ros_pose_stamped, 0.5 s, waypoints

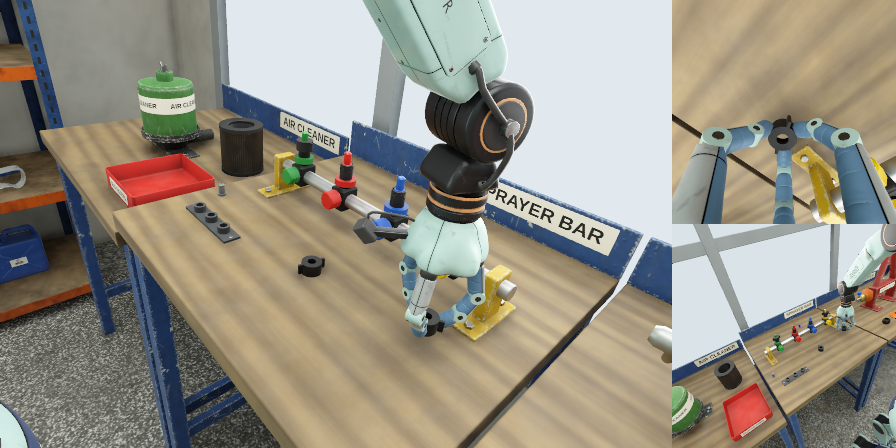R 464 -164 47, 0 0 -100, 97 24 0, 25, tips 0 -23 145, 17 10 144, -17 10 145. Base. Camera 94 -353 395, 62 60 -50, 73 -68 8
pose: {position: {x: 0.4637, y: -0.1644, z: 0.0468}, orientation: {x: 0.618, y: 0.787, z: 0.000, w: 0.001}}
gripper: {position: 0.0250}
thumb: {thumb_x: 0.0000, thumb_y: -0.0225, thumb_z: 0.1451}
index: {index_x: 0.0172, index_y: 0.0098, index_z: 0.1444}
middle: {middle_x: -0.0165, middle_y: 0.0097, middle_z: 0.1445}
base: {forward: 0.0000, left: 0.0000, turn_left: 0.000}

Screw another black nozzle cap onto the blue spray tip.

pose: {position: {x: 0.4853, y: -0.1370, z: 0.1329}, orientation: {x: 0.205, y: 0.979, z: 0.001, w: 0.003}}
gripper: {position: 0.0102}
thumb: {thumb_x: 0.0000, thumb_y: -0.0048, thumb_z: 0.1370}
index: {index_x: -0.0046, index_y: -0.0023, index_z: 0.1314}
middle: {middle_x: 0.0054, middle_y: -0.0033, middle_z: 0.1305}
base: {forward: 0.0001, left: 0.0000, turn_left: 0.000}
